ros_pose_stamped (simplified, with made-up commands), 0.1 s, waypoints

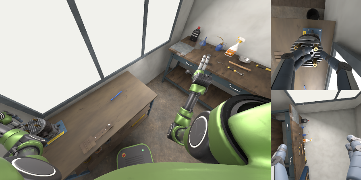R 547 -612 536, 77 -64 0, 0 0 100, 126, tips 0 -87 139, 12 86 140, -12 85 140. L 488 773 300, -2 1 -100, 88 47 -1, 22, tips 0 20 146, 12 -19 147, -12 -19 147. Base. Camera 104 -14 1029, 56 -12 -82, -22 -98 0
right_pose: {position: {x: 0.5474, y: -0.6125, z: 0.5360}, orientation: {x: 0.640, y: 0.300, z: 0.299, w: 0.641}}
right_gripper: {position: 0.1261}
right_thumb: {thumb_x: 0.0000, thumb_y: -0.0869, thumb_z: 0.1389}
right_index: {index_x: 0.0115, index_y: 0.0856, index_z: 0.1395}
right_middle: {middle_x: -0.0115, middle_y: 0.0854, middle_z: 0.1399}
left_pose: {position: {x: 0.4883, y: 0.7729, z: 0.3004}, orientation: {x: -0.516, y: -0.857, z: 0.002, w: 0.009}}
left_gripper: {position: 0.0224}
left_thumb: {thumb_x: 0.0000, thumb_y: 0.0202, thumb_z: 0.1458}
left_index: {index_x: 0.0115, index_y: -0.0193, index_z: 0.1472}
left_middle: {middle_x: -0.0115, middle_y: -0.0194, middle_z: 0.1470}
base: {forward: 0.0000, left: 0.0000, turn_left: 0.000}

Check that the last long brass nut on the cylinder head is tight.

right_pose: {position: {x: 0.5474, y: -0.6126, z: 0.5360}, orientation: {x: 0.640, y: 0.299, z: 0.299, w: 0.641}}
right_gripper: {position: 0.1256}
right_thumb: {thumb_x: 0.0000, thumb_y: -0.0868, thumb_z: 0.1390}
right_index: {index_x: 0.0115, index_y: 0.0866, index_z: 0.1388}
right_middle: {middle_x: -0.0115, middle_y: 0.0855, middle_z: 0.1393}
left_pose: {position: {x: 0.4891, y: 0.7768, z: 0.2744}, orientation: {x: -0.475, y: -0.880, z: -0.001, w: 0.000}}
left_gripper: {position: 0.0240}
left_thumb: {thumb_x: 0.0000, thumb_y: 0.0195, thumb_z: 0.1452}
left_index: {index_x: 0.0115, index_y: -0.0198, index_z: 0.1471}
left_middle: {middle_x: -0.0115, middle_y: -0.0195, middle_z: 0.1469}
base: {forward: -0.0007, left: -0.0003, turn_left: 0.000}
